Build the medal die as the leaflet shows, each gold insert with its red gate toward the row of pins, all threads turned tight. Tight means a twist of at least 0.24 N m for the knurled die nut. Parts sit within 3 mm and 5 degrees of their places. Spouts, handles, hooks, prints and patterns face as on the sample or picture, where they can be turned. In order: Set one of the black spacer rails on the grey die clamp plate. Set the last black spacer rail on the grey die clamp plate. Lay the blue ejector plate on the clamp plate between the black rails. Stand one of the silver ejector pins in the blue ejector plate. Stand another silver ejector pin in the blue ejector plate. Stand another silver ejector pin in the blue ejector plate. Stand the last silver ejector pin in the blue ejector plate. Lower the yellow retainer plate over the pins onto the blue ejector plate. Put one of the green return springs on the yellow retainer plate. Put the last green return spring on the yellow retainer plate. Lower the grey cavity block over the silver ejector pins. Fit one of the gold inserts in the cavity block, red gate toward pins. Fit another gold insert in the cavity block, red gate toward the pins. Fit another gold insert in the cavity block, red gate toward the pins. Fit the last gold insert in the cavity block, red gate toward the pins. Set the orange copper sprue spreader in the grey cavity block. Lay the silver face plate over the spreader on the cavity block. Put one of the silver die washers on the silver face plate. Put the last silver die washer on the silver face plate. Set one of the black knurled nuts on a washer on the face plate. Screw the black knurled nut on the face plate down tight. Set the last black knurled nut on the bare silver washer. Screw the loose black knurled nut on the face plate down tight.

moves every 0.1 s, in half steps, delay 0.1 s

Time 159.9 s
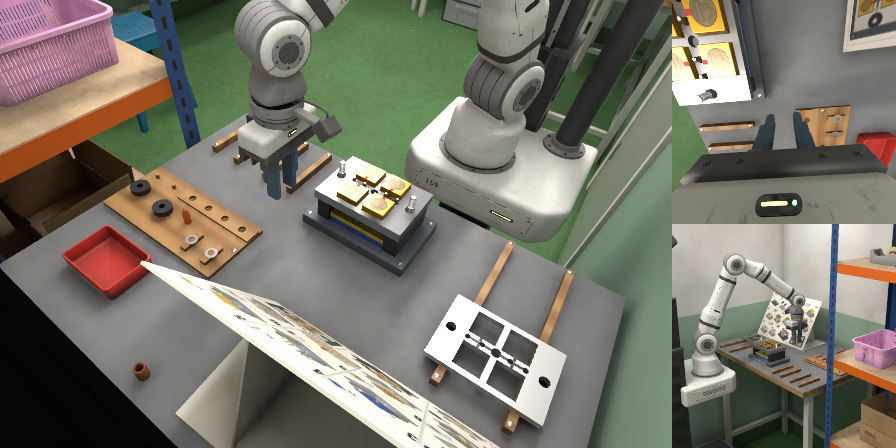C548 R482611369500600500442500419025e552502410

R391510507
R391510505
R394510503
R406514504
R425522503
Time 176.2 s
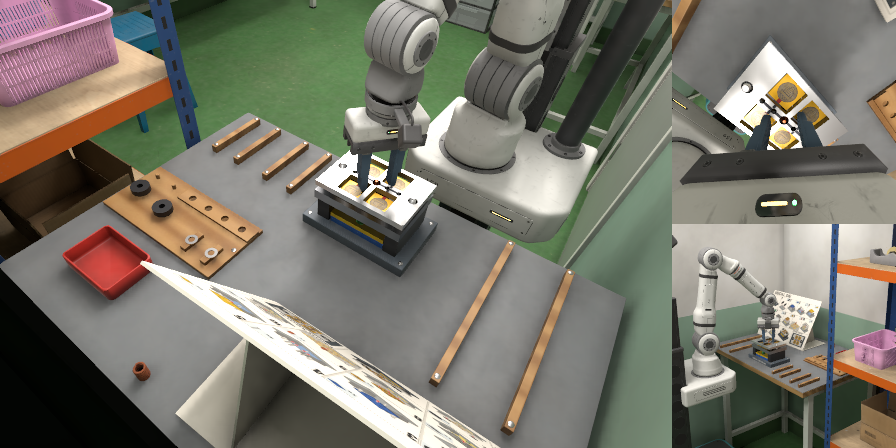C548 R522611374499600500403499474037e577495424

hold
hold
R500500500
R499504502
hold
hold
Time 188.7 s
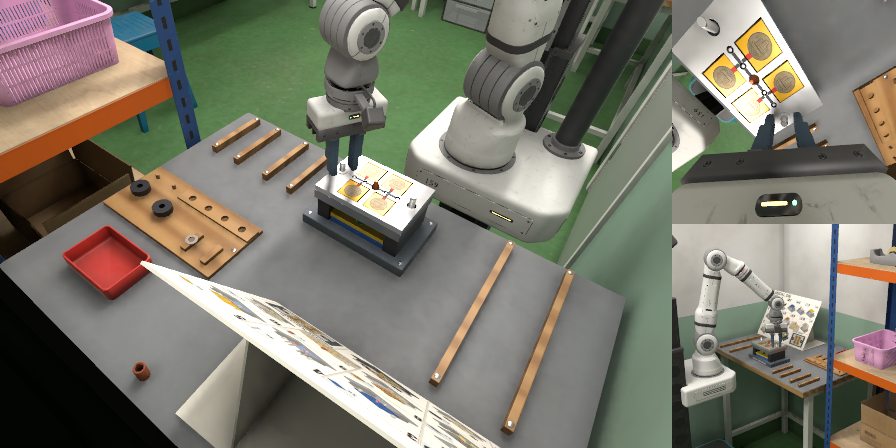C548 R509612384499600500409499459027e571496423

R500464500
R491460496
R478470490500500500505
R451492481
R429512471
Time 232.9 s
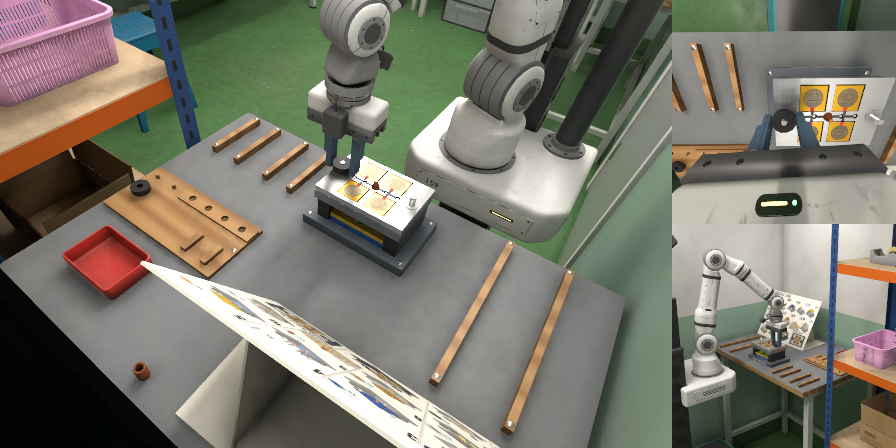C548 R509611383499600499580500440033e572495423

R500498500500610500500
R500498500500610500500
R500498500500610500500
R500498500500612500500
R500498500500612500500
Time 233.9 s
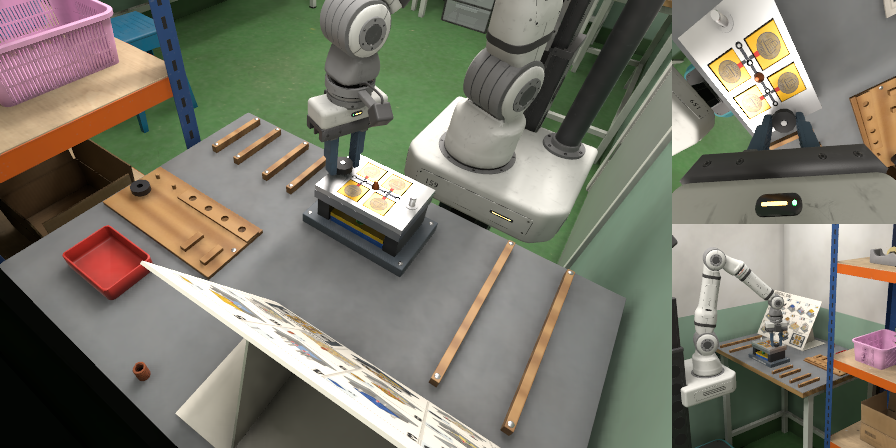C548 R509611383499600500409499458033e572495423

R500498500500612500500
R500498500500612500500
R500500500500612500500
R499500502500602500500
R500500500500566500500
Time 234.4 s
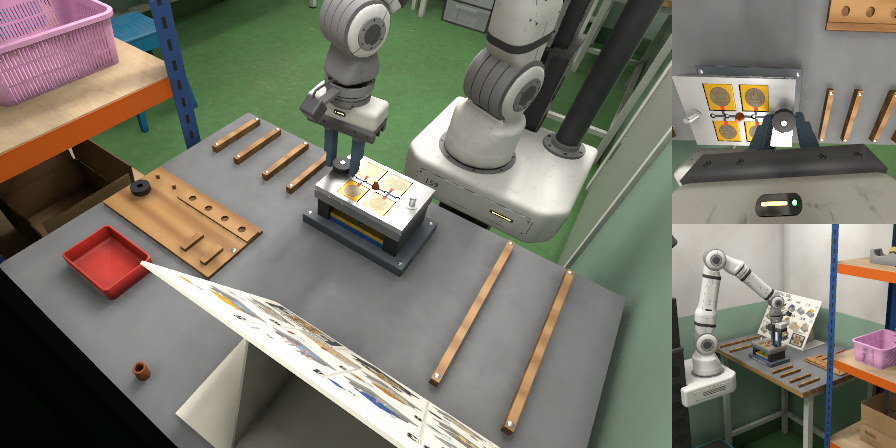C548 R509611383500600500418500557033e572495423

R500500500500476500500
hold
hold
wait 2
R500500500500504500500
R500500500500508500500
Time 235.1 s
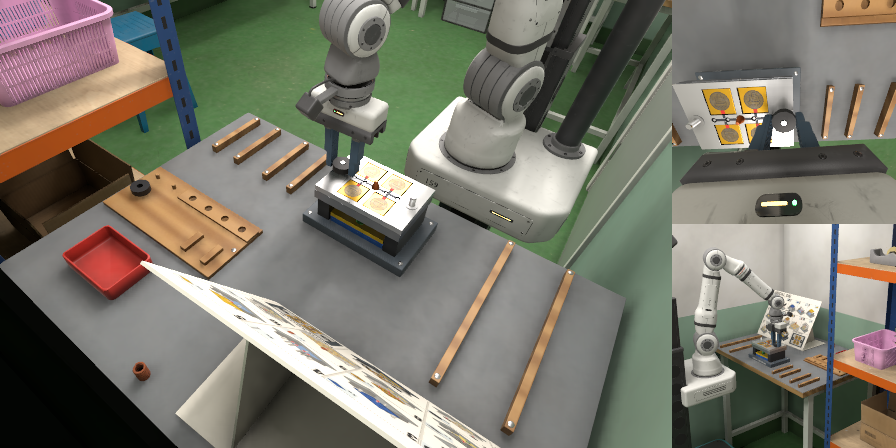C548 R509611383499600500416500555032e572495423

hold
hold
R500500500500502500512
hold
hold
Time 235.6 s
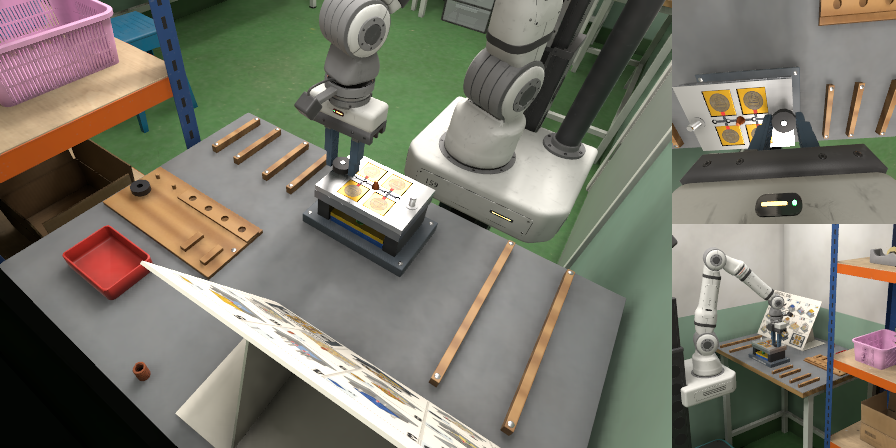C548 R509611383499600500418500557035e572495423

R500500500500502500500
hold
hold
R500482500
R498466501500498500504
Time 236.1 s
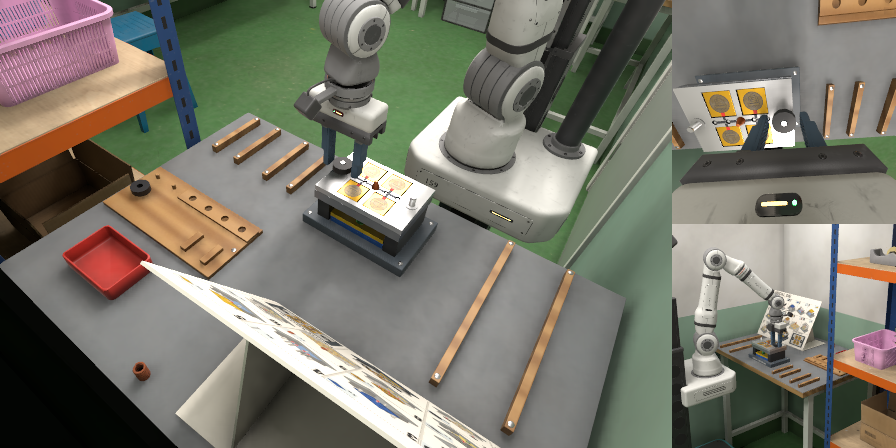C548 R509611383499600500418500558044e572495423

R487464501500490500500
R475476502502480499500
R456492503505470497500
R439502505505464497500
R420508506507454498500
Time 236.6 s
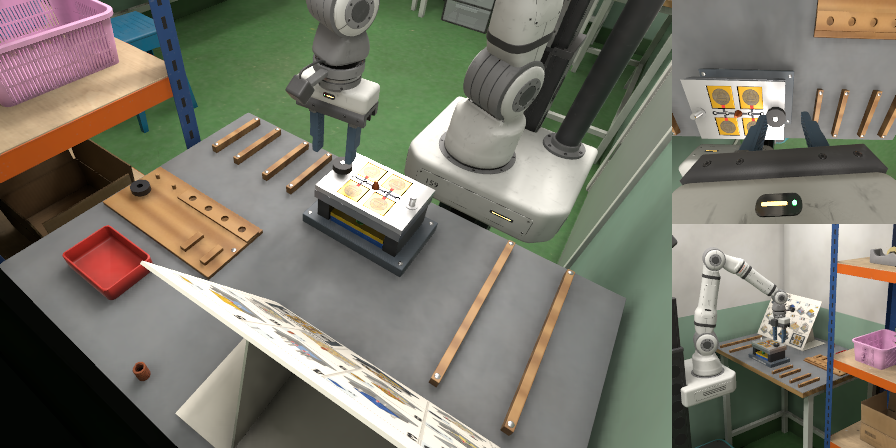C548 R503604384500600502411499546048e571496423

R405512506509446498500
R397514506509442498500
R395512508508440500500
R395510508508440502500
R395510508510442503500
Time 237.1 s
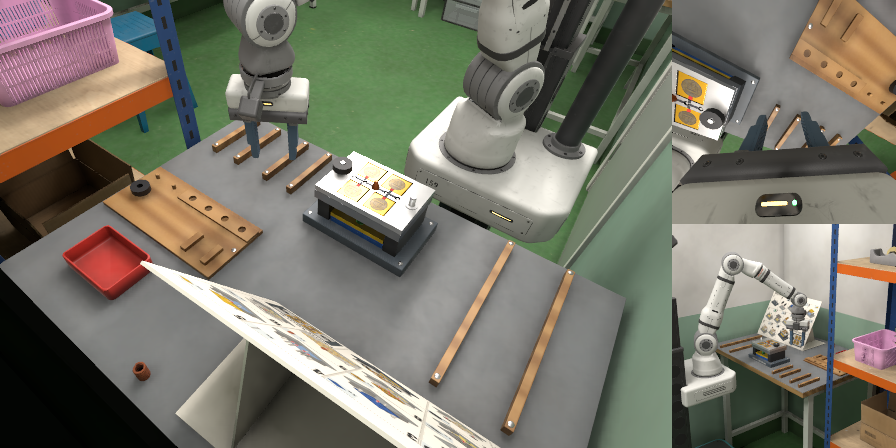C548 R478607386500600509400500498048e551502415

R395512508509442504500
R395512506507440504500
R393510505507440506500
R393512505509440506500
R398510504506442508500
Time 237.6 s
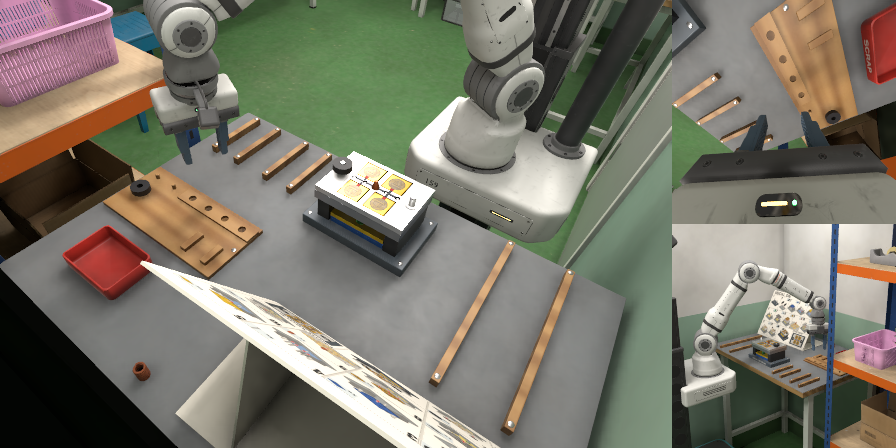C548 R449610388490598514416500445048e533512410

R406510504504448507500
R425510503504458507500
R444516500504468507500
R457528499503470505500
R467540500501468502500
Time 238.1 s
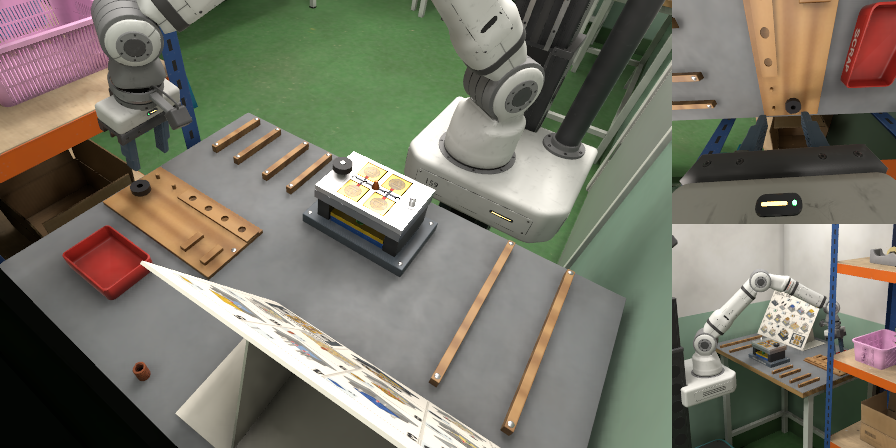C548 R427614389479597513448500415048e521521409

R479542501499476502500
R492534500499488502500
R498520499
R500508500500498500500
hold
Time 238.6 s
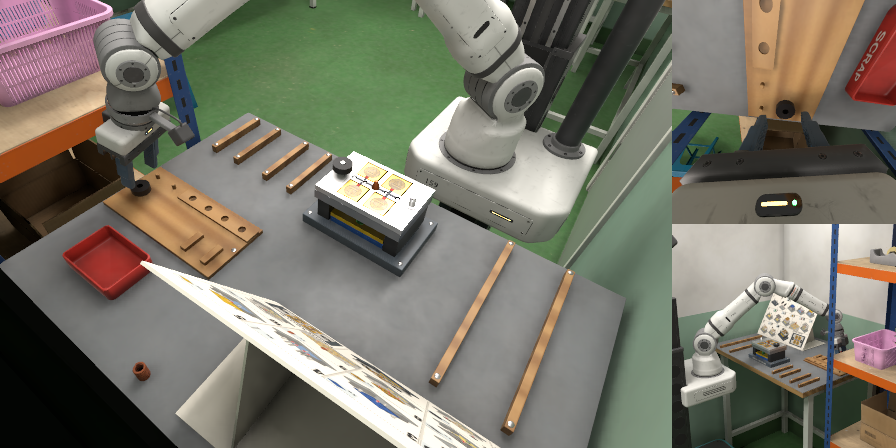C548 R422623389475596510464500407048e516526408

R500498500
R498500499
R496516501
R493534502
R491540504
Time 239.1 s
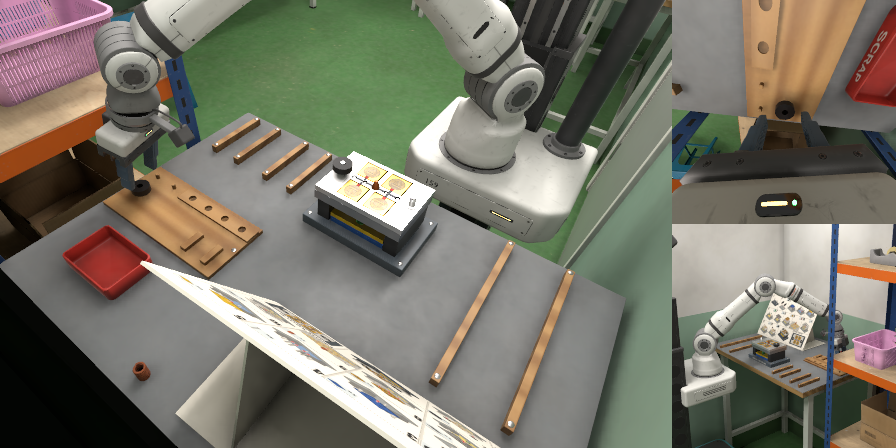C548 R421625389475596510464500407048e516527408

R493534504
R495518503
R500506500
hold
R502500501500500500460
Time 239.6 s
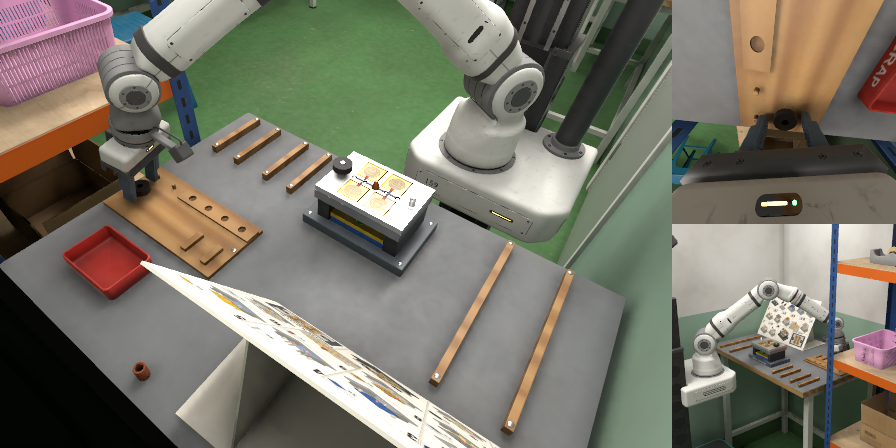C548 R420632389475596510464500407048e512530408

R500500500500500500460
R500500500500500500460
R500498500500500500460
R500500500500500500464
hold
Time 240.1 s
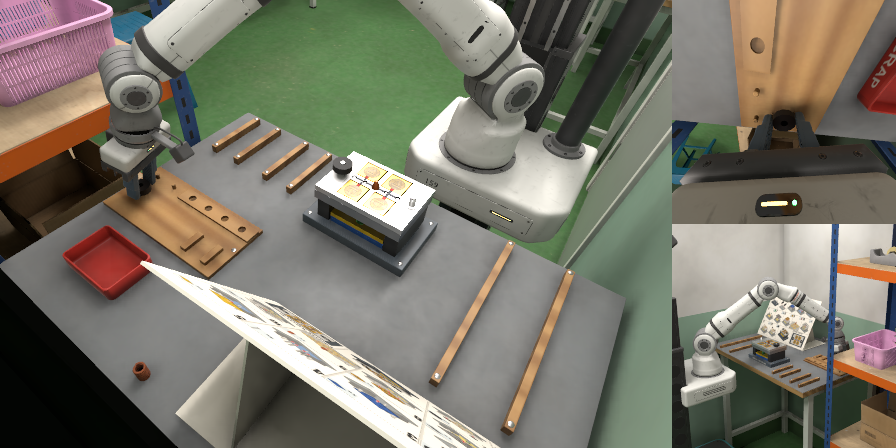C548 R420632389475596510464500407031e512530408

hold
hold
R502482501500498500500
R502464499500492500500
R509452496500480500500
R518452494500470500500
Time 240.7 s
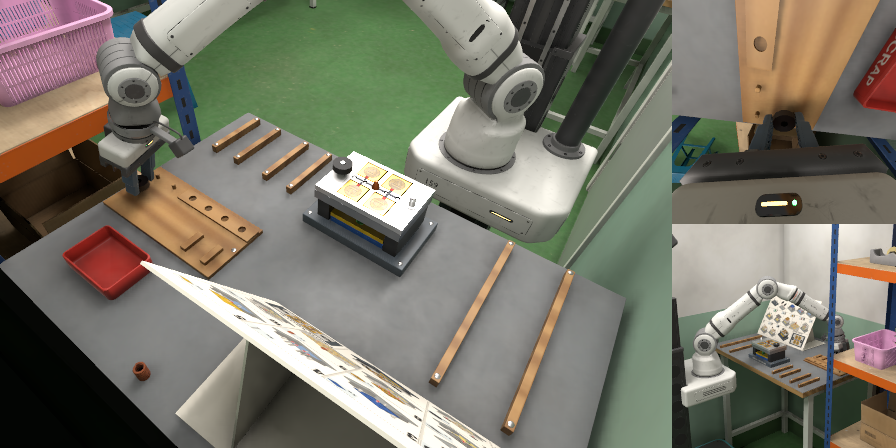C548 R420628389475596509467500406031e514528408

R531456492498464499500
R544464491498460499500
R562472485500454500500
R578478479500444500500
R593482477500436500500
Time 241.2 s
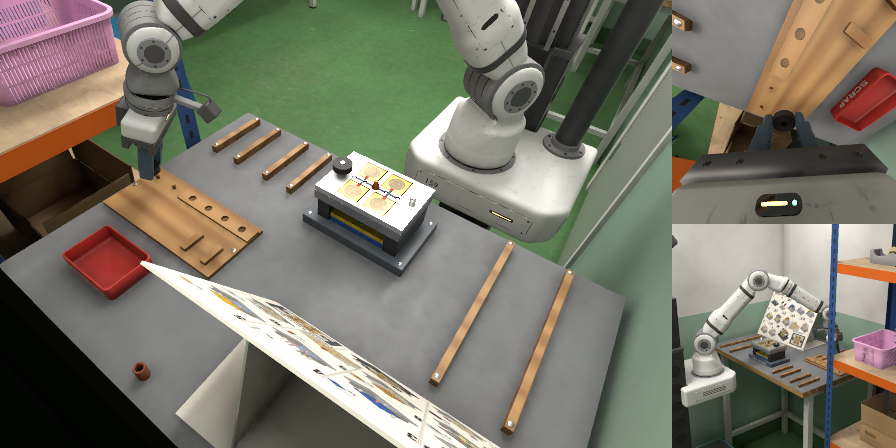C548 R430618387473596500501500400031e525518411

R599484476501432498500
R604482475501430498500
R606482474501428498500
R606484476500428500500
R604484475500428500500
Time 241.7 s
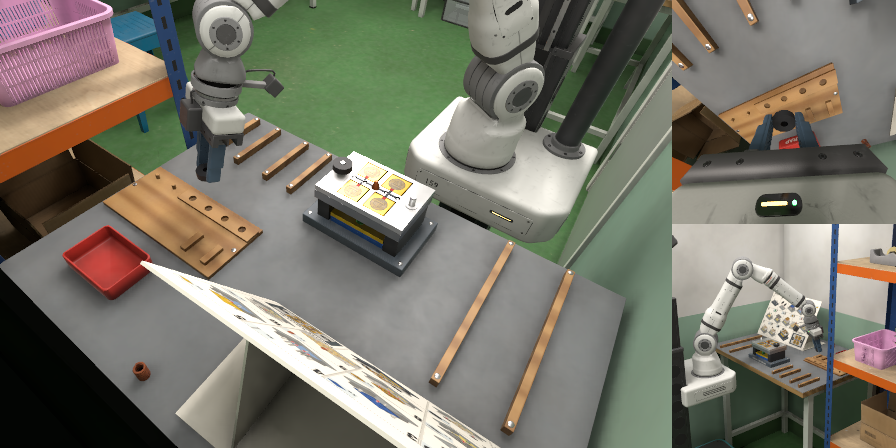C548 R457613380478596485561501420031e543505415

R606482476501428498500
R606482476501428498500
R607484476499428498500
R607484478501428498500
R607482478501428498500
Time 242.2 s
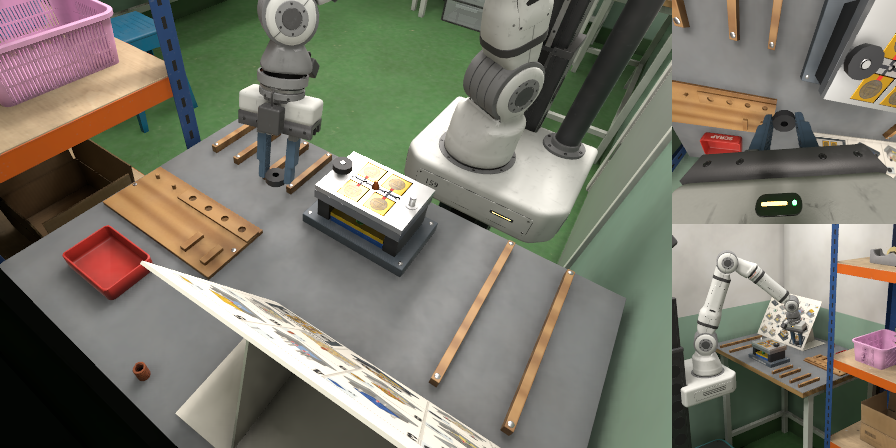C548 R485609373492597475597501475031e560498419

R607482478501428498500
R606482480501428498500
R606482480501428498500
R605482480499428498500
R600484483499432498500
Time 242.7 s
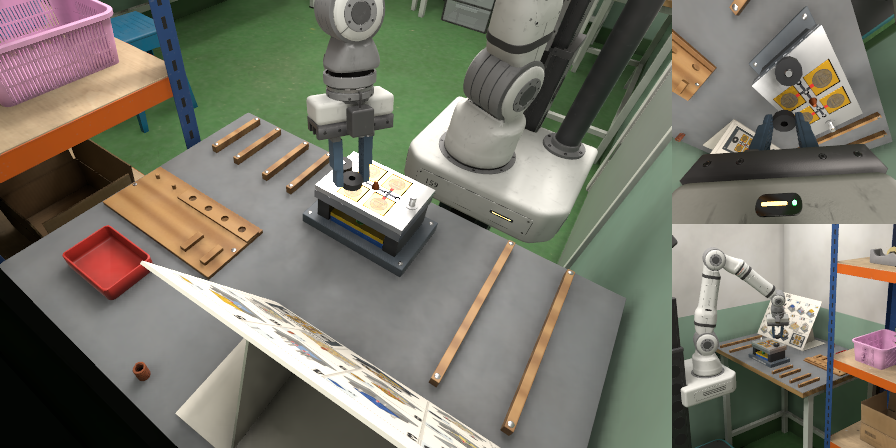C548 R514604368509597477591501541031e574495424

R587486485500442500500
R567492489500454500500
R541504494501470498500
R518516496501482498500
R505514497
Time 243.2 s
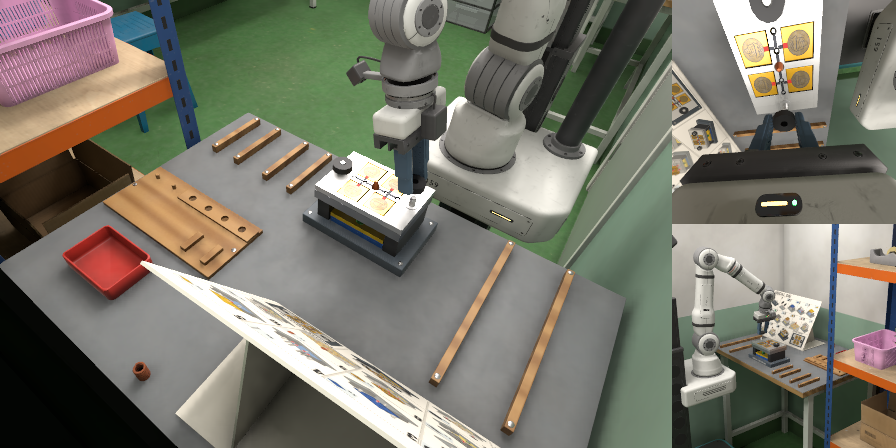C548 R535602364519597484562501579031e581494427

R500508500
hold
hold
hold
R500500500
R500506500
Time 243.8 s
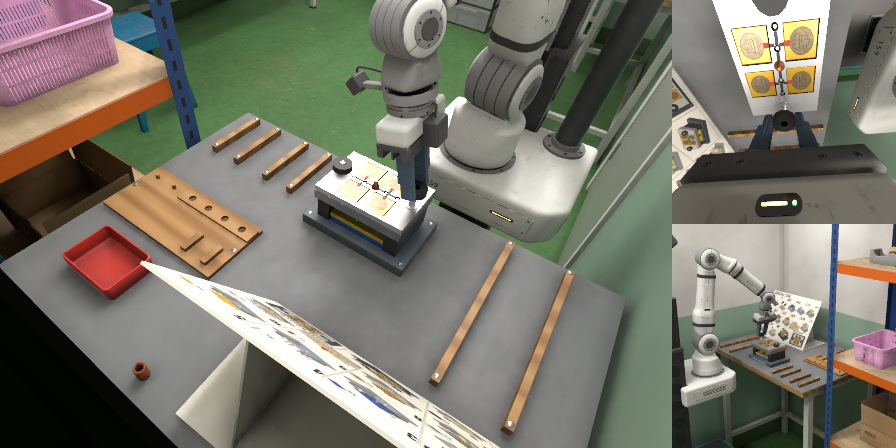C548 R535605364520597484559501581031e579494426

R500510500
R500510500
R500510500
R500510500
R500498500
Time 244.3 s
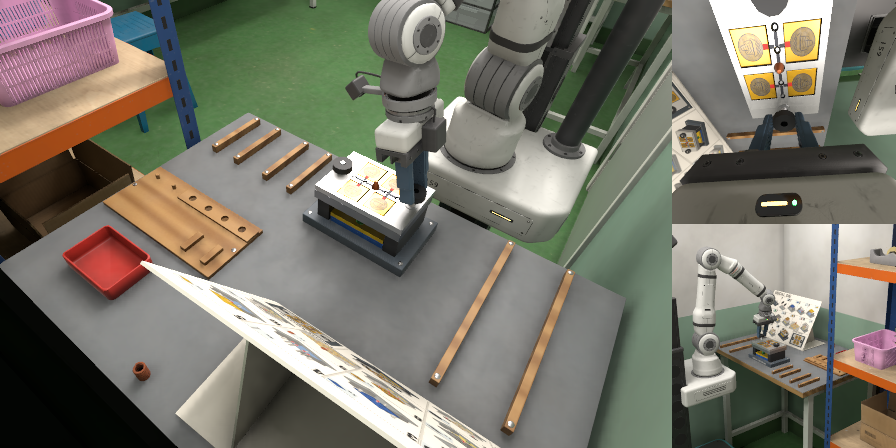C548 R535607364520597484559501581031e578495425

hold
hold
hold
hold
hold
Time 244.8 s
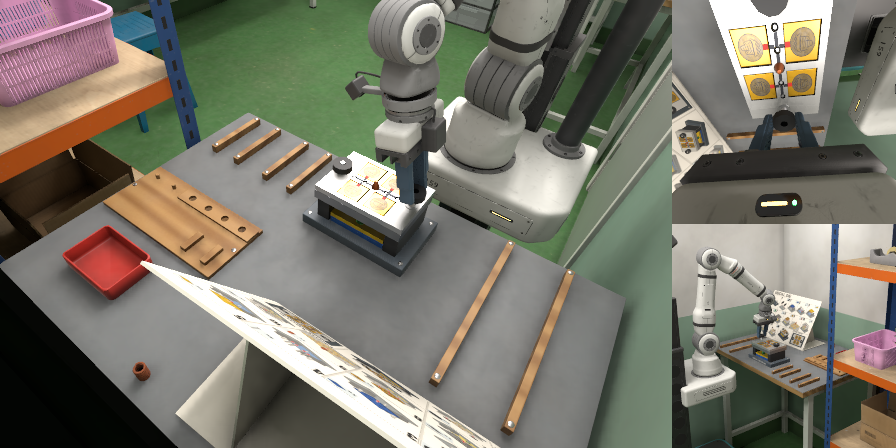C548 R535606364520597484559501581031e579495425

R500500500
R502506501
R502510501
R501512498
R501510498
hold
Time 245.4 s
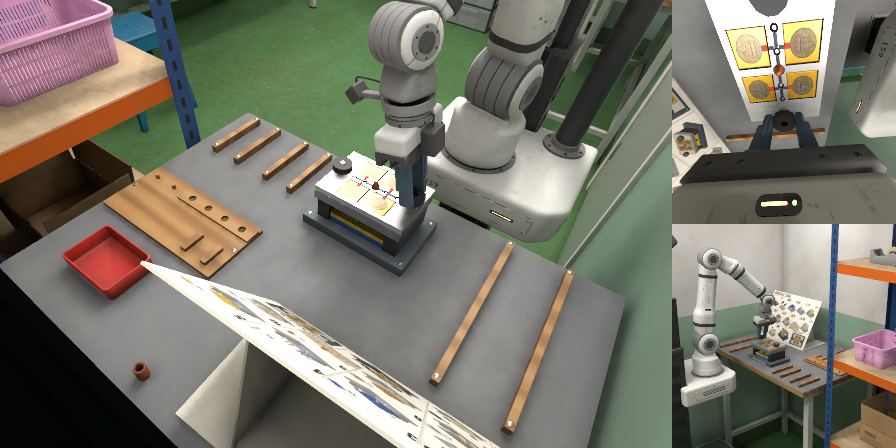C548 R535609364520597485559501581031e578495424

R500500500
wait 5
R501500498500500500513
hold
hold
hold
hold
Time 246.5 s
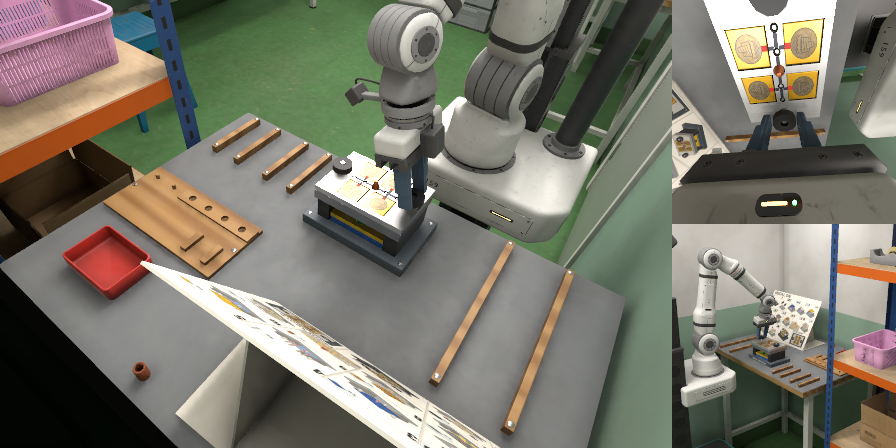C548 R535609364520597485559501581040e577495423

hold
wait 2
R502500501509500513500
R502502501519500523500
R502502501520498528500
R498502499518500525500
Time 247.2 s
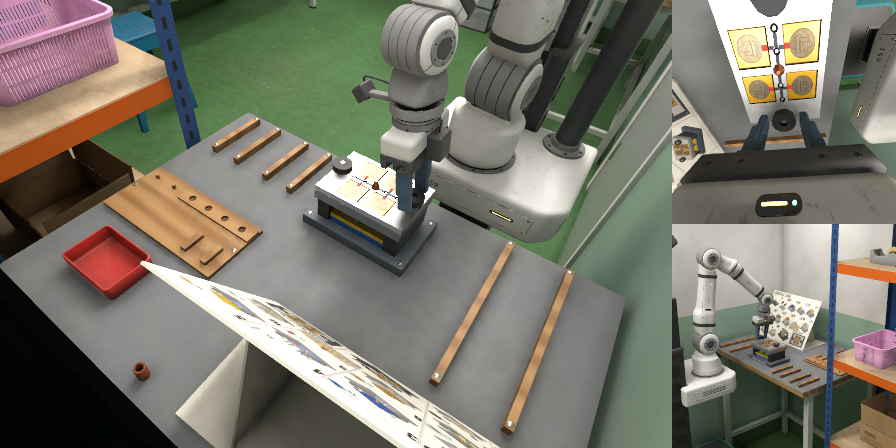C548 R536609364512599491559500581044e579495424

R500500500511500515500
hold
hold
R500500500500546500460
R500500500500592500460
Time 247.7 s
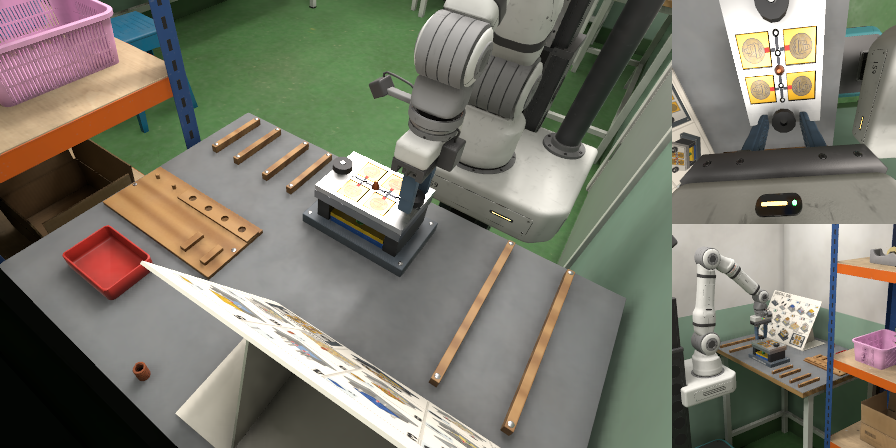C548 R536609364500600499558501581044e580495424

R500500500500608500460
R500500500500608500460
R500500500500610500500
R500500500500610500500
R500500500500610500500
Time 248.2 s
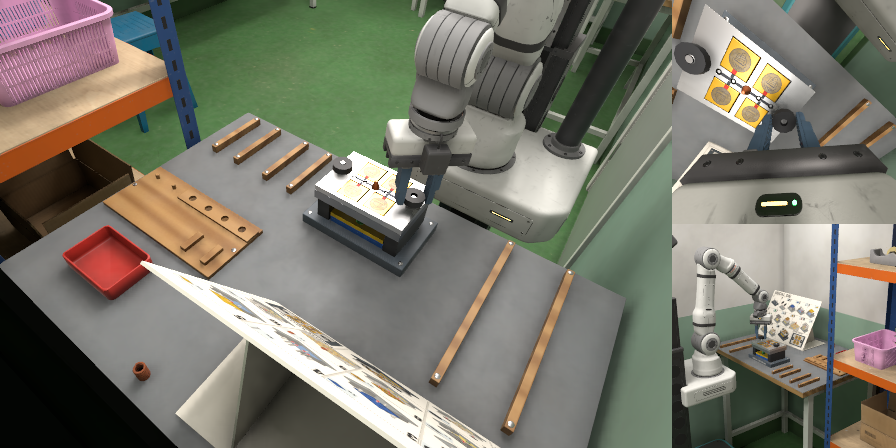C548 R536609364499600499600501500033e580494424

R500500500500610500500
R500500500500610500500
R500500500500608500500
R500500500500608500500
R500500500500610500500
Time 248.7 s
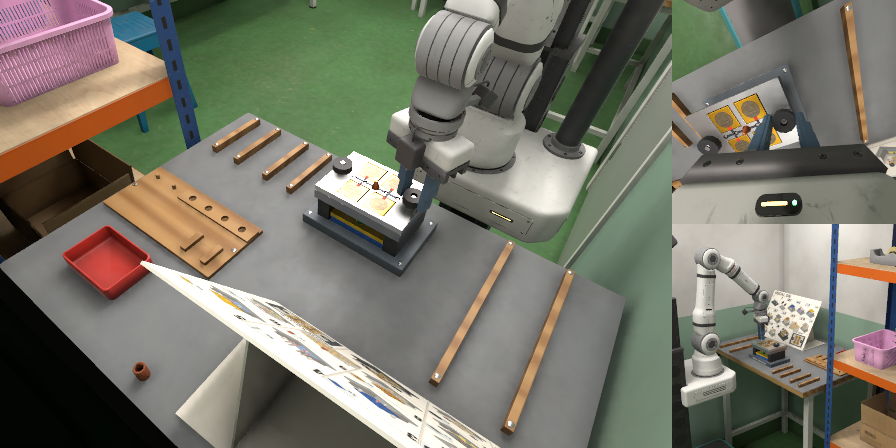C548 R536609364499600499552500415033e580495424

R500500500500610500500
R500500500500610500500
R500500500500610500500
R500500500500610500500
R500500500500608500500
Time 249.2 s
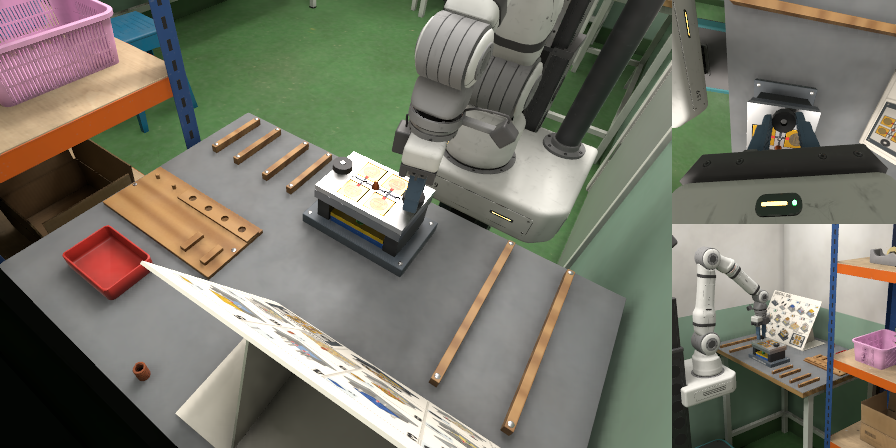C548 R536610364499600500454499411033e580495424

R500500500500608500500
R500500500500610500500
R500500500500610500500
R500500500500610500500
R500500500500594500510
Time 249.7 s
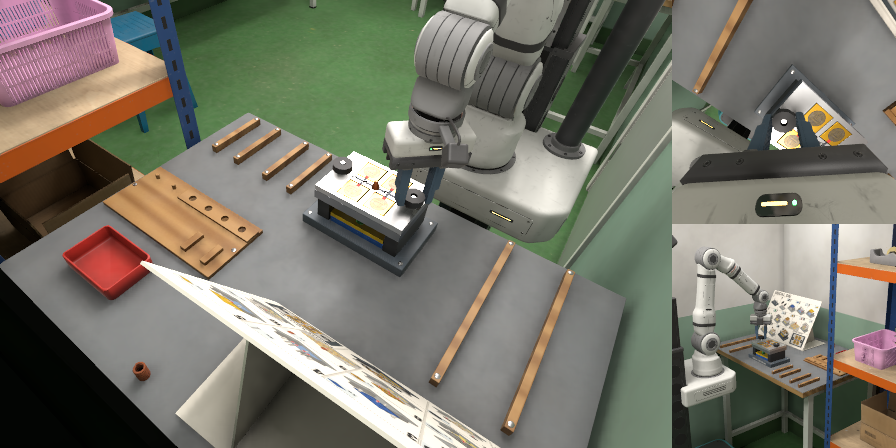C548 R536610364499600500400499493033e580495424

R500500500500518500508
R500500500500436500500
R500500500500396500500
R500500500500388500500
R500500500500388500500
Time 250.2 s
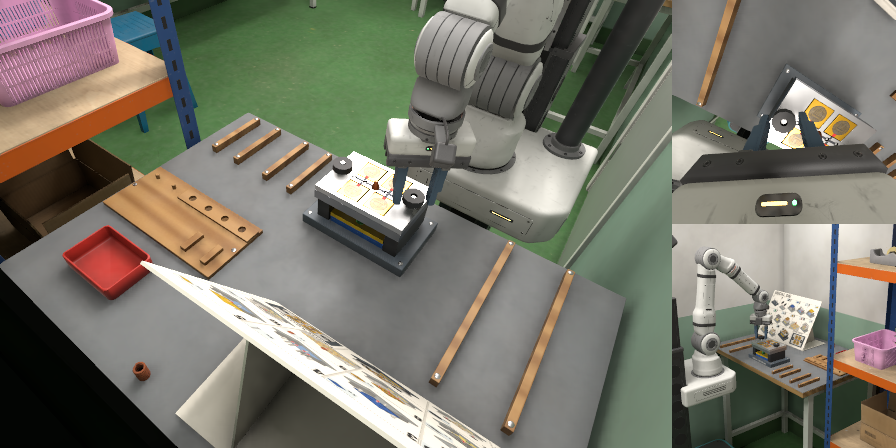C548 R536610364499600500401499488041e580495424

R500498500500388500500
R500498500500388500500
R500500500500388500500
R500500500500388500500
R500500500500388500500
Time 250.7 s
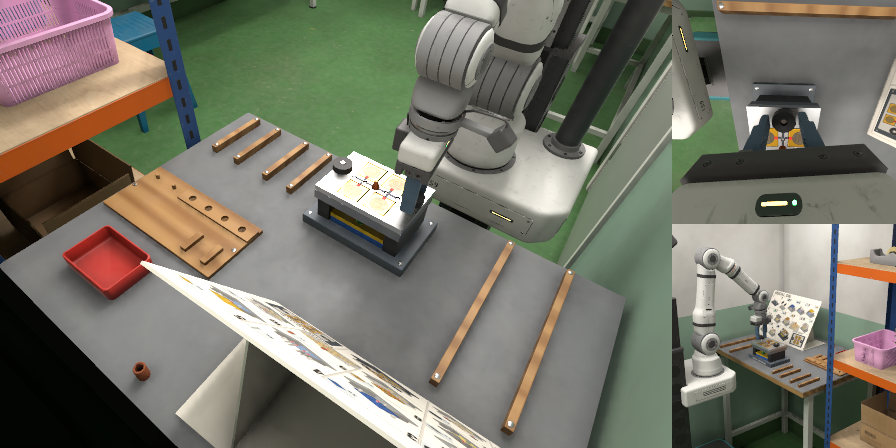C548 R536610364499600499461499408041e580495424

R500500500500390500500
R500500500500390500500
R500500500500388500500
R500500500500388500500
R500500500502388501500
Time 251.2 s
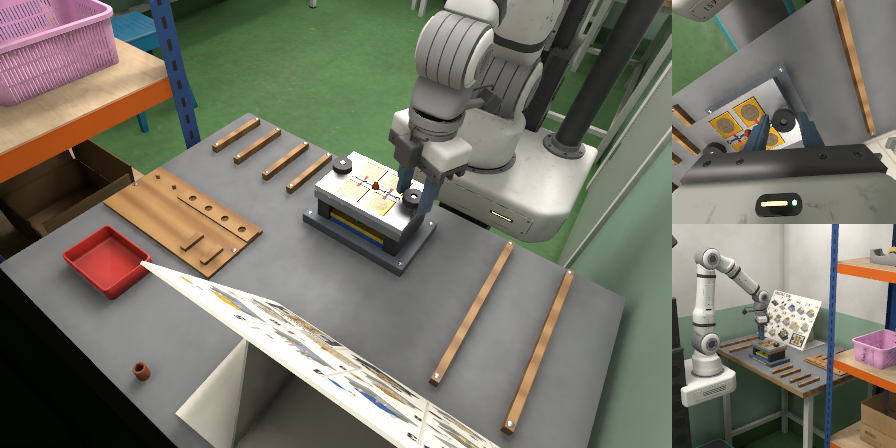C548 R536610363499600499560500420041e580495424

R500500500502388501500
R500500500500388500500
R500498500500390500500
R500498500500390500500
R500500500500388500500
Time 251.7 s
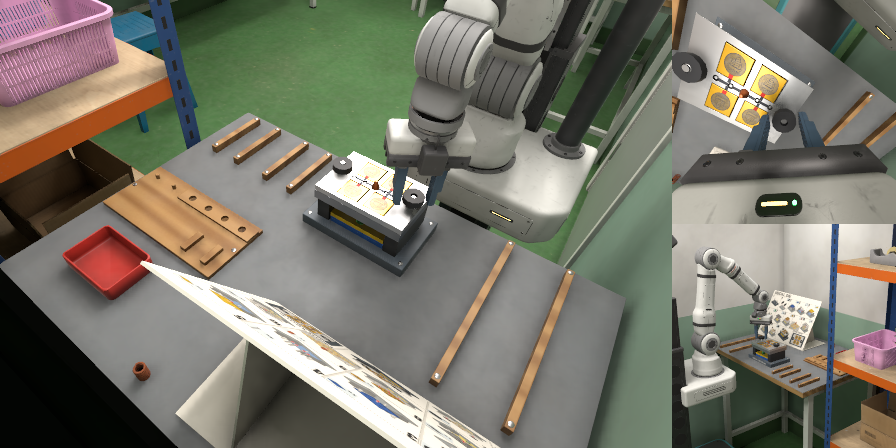C548 R536610363499600499599501512041e580495424

R499500502500388500500
R500500500500388500500
R500500500500388500500
R500500500500388500500
R500500500500390500500
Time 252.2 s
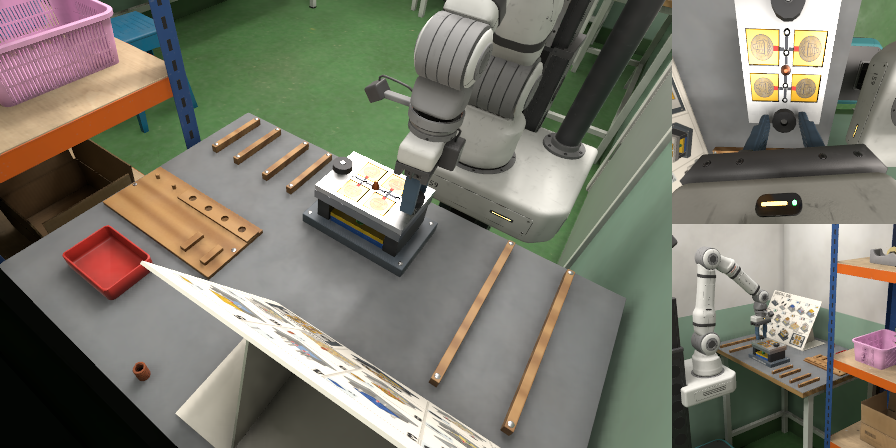C548 R536610363500600499539501592041e580495424

R500500500500390500500
R500500500500388500500
R500498500500396500500
R500498500500434500500
R500500500
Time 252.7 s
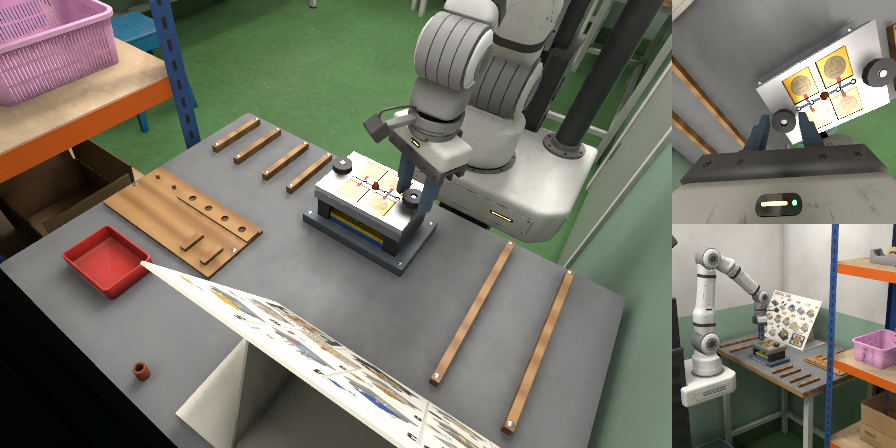C548 R536610364500600500442500581041e580495424

hold
hold
R500500500500546500460
R500500500500592500500
R500500500500610500500
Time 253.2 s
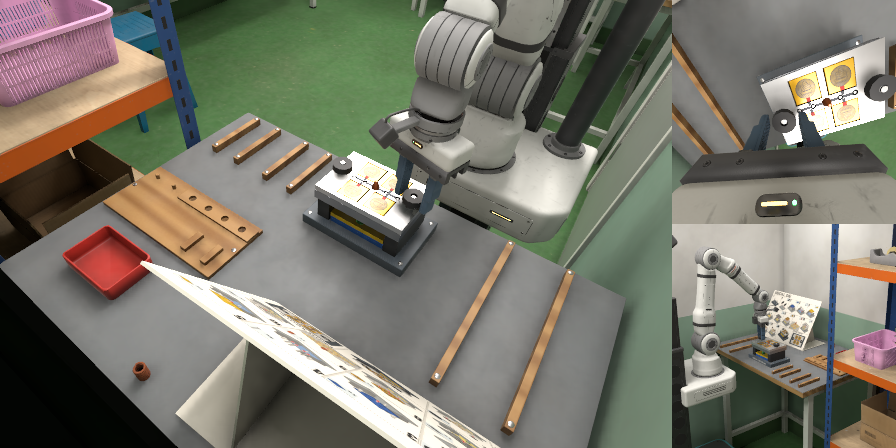C548 R536610364500600500444500583041e580495424

R500500500500612500500
R500500500500612500500
R500500500500612500500
R500500500500612500500
R500500500500612500500
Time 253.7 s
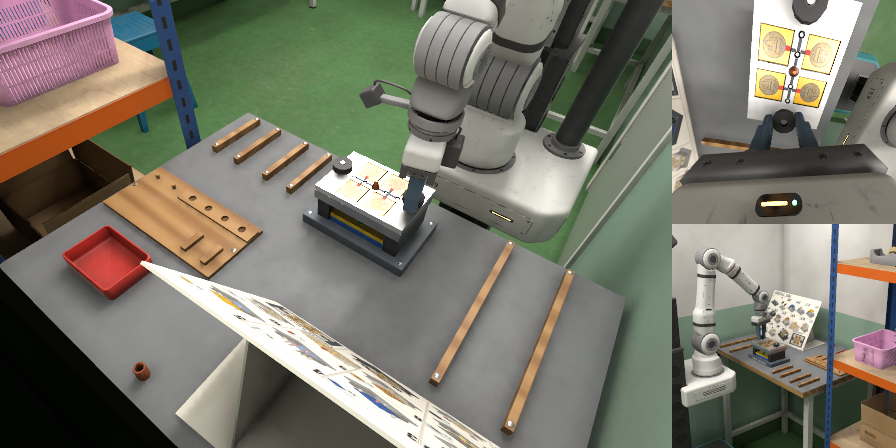C548 R536610364500600499544501590031e580495424

R500500500500612500500
R500500500500612500500
R501500498500610500500
R501500498500610500500
R501500498500612500500
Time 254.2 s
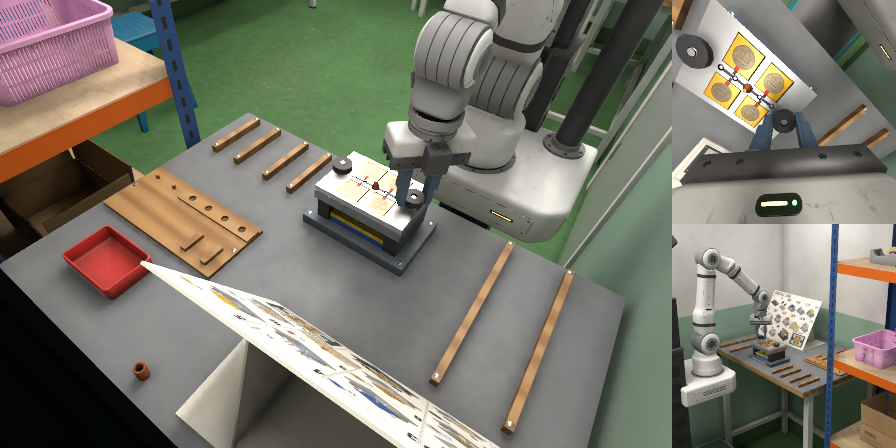C548 R536610364499600499600501508031e580495424

R500500500500612500500
R500500500500612500500
R500500500500612500500
R500500500500612500500
R500500500500612500500
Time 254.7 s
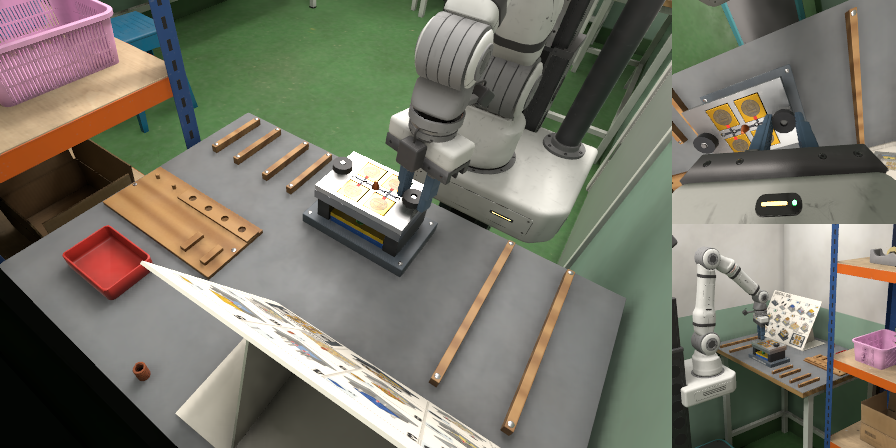C548 R536610364499600499556500417031e580495424

R500500500500612500500
R500500500500612500500
R500500500500610500500
R500500500500610500500
R500500500500612500500
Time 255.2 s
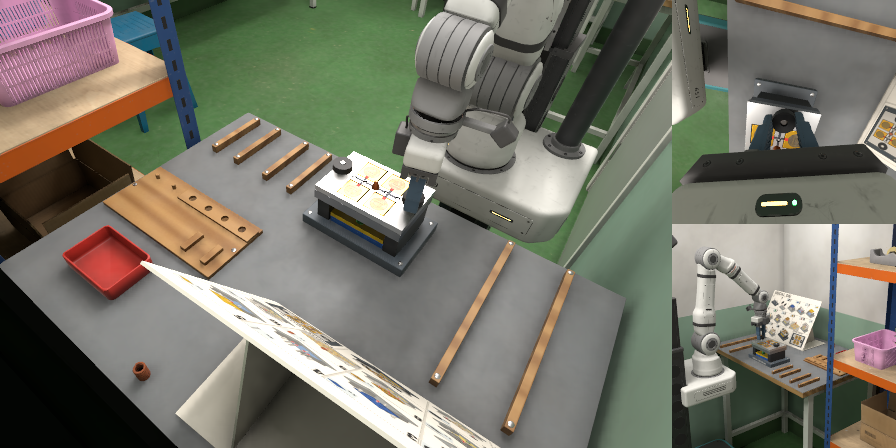C548 R536610364499600500457499410031e580495424

R500500500500612500500
R500500500500612500500
R500500500500612500500
R500500500500612500500
R500500500500596500510
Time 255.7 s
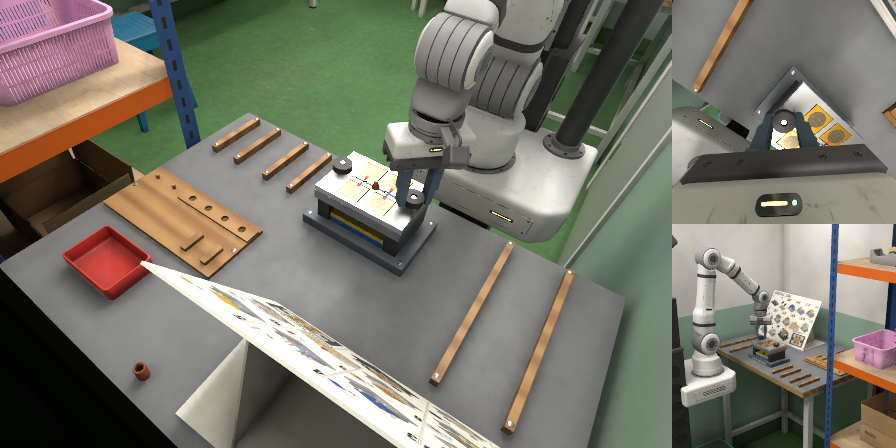C548 R536610363499600500400499492031e580495424

R500500500500518500500
R500498500500436500500
R500498500500396500500
R500500500500388500500
R500500500500388500500
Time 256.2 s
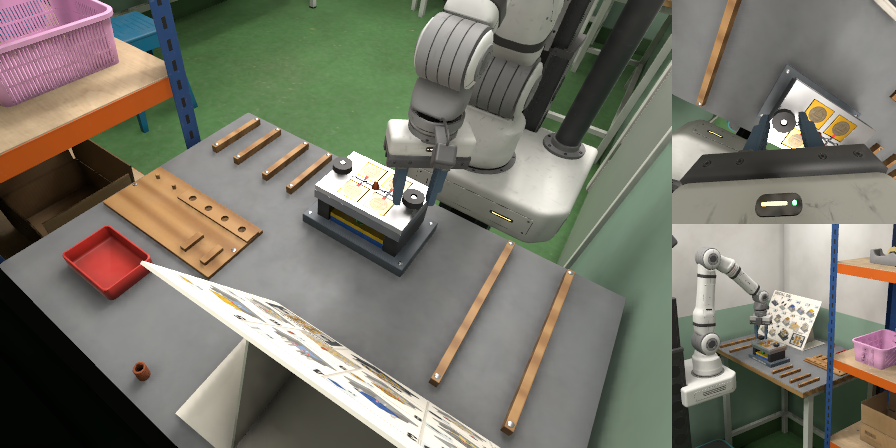C548 R536610363499600500401499487041e580495424

R500500500500388500500
R500500500500388500500
R500500500500390500500
R500500500500390500500
R499500502500388500500
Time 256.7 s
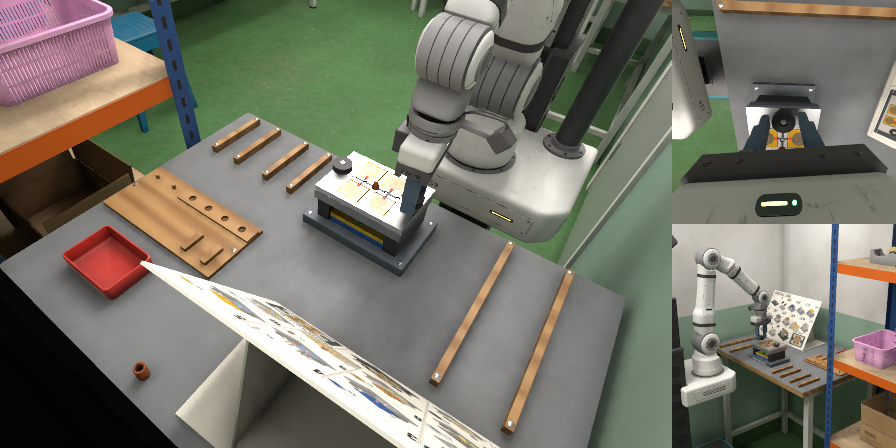C548 R536610363499600499461499408041e580495424

R499500502501388498500
R500498500500388500500
R501500498500388500500
R502500501500388500500
R500500500500390500500
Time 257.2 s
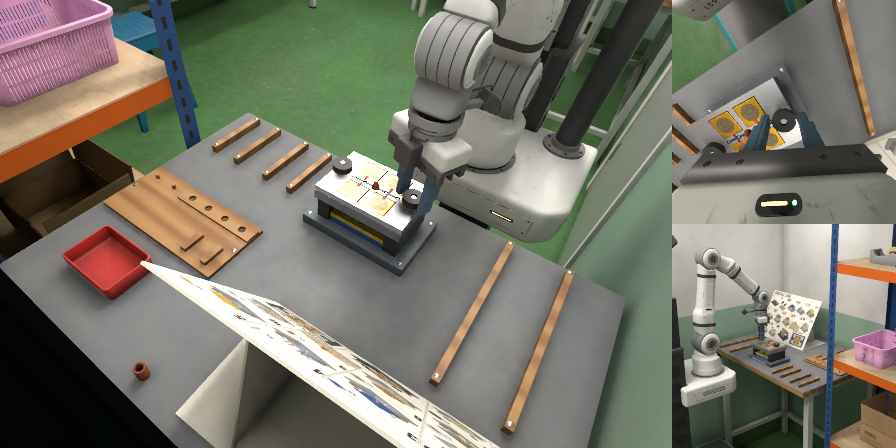C548 R536610364499600499561500420041e580495424

R500500500500390500500
R500500500500388500500
R500500500500388500500
R500498500500388500500
R500498500499388502500
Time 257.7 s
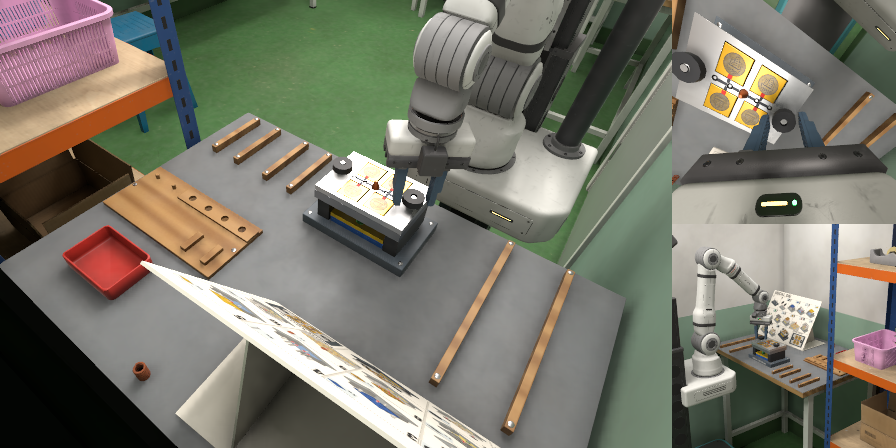C548 R536610364500600499599500512041e580495424

R500500500499388502500
R500500500500390500500
R500500500500390500500
R500500500500388500500
R499500502500388500500
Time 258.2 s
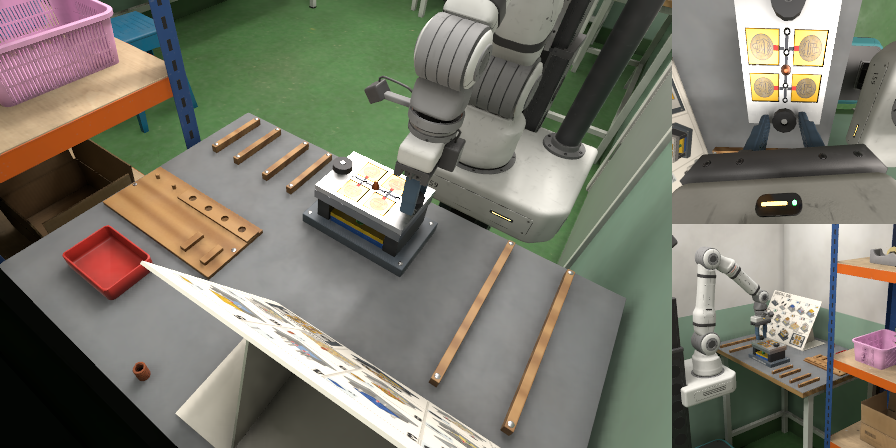C548 R536610363500600499539501592041e580495424

R500500500500388500500
R500500500500388500500
R500500500500396500500
R500500500500436500500
R500498500500478500500
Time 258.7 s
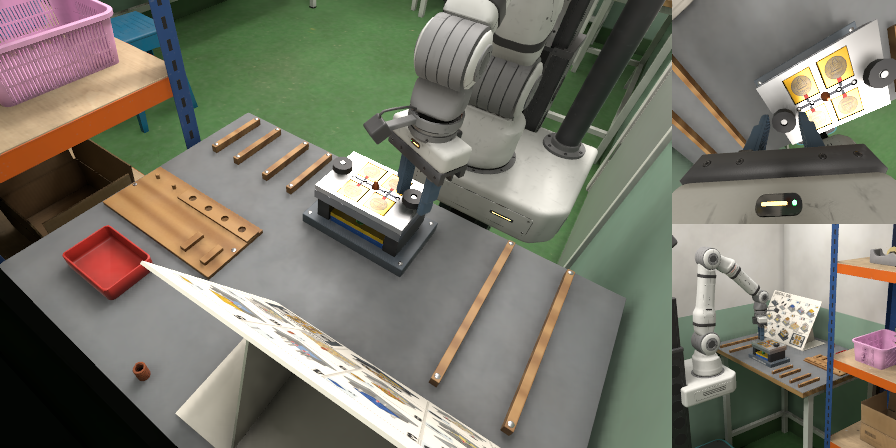C548 R536610364500600500441500581041e580495424

hold
R500500500
R500500500500508500460
R500500500500546500500
R500500500500588500500
